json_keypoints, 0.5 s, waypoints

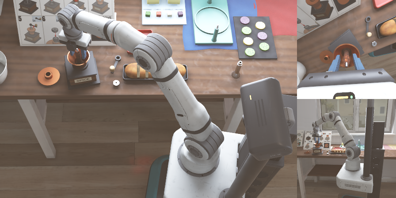R 591 -284 149, 0 0 -100, -99 16 0, 40. Base. Camera 185 652 1533, 6 -49 -87, -99 -16 2
{"arm": {"points": [591.1, -284.1, 269.3, 620.1, -288.8, 149.2, 561.3, -278.9, 149.4]}, "base": [0.0, 0.0, 0.000]}

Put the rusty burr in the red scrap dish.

{"arm": {"points": [591.1, -283.6, 269.7, 600.6, -285.6, 149.7, 580.9, -282.0, 149.8]}, "base": [-0.4, 0.0, 0.001]}
